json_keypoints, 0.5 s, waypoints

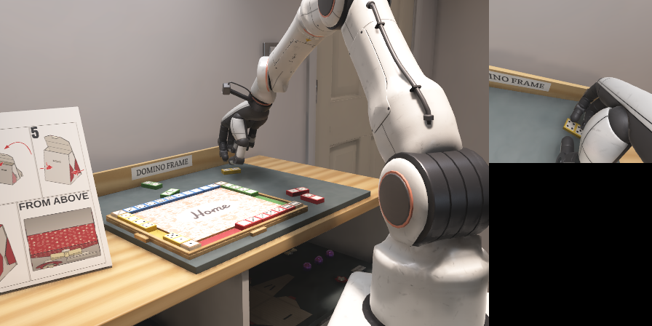R 604 -513 50, 14 16 -98, 73 -69 -1, 17, tips 24 39 154, 24 94 156, 9 62 104, -14 57 92, -31 56 82. Base. Camera 50 648 372, 39 -89 -24, -92 -40 -2
{"arm": {"points": [587.4, -532.3, 167.4, 590.1, -500.5, 50.3, 617.2, -526.1, 49.9], "thumb": [24.5, 39.3, 154.2], "index": [24.2, 93.8, 156.3], "middle": [8.6, 61.9, 104.4], "ring": [-13.7, 57.3, 91.8], "little": [-30.8, 56.1, 82.0]}, "base": [0.0, 0.0, 0.000]}

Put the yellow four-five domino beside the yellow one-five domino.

{"arm": {"points": [592.0, -562.8, 147.7, 597.0, -534.5, 29.7, 621.8, -562.1, 30.0], "thumb": [24.5, 39.4, 154.2], "index": [24.1, 94.0, 157.1], "middle": [8.3, 62.1, 105.0], "ring": [-13.8, 57.1, 93.8], "little": [-30.3, 55.2, 84.3]}, "base": [0.0, 0.5, 0.000]}
